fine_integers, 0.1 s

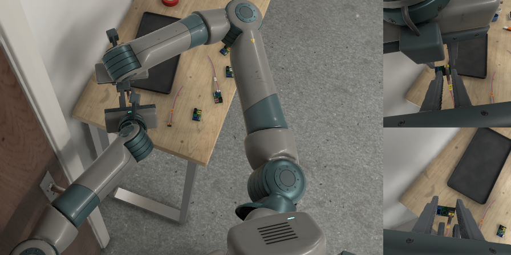R 554 -440 153, 21 -35 -91, -87 -50 0, 39. L 520 -401 157, 41 -73 -55, -87 -49 -1, 18. Camera 193 192 1313, 10 -44 -89, -94 -34 7
55392,-44034,15335,24998,-14465,5324,3882,52021,-40118,15683,20804,-12216,11294,1802

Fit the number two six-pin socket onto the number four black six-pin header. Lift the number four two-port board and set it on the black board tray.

55393,-44054,15323,24992,-14463,5321,2,51571,-39447,16106,20809,-12231,11269,1802
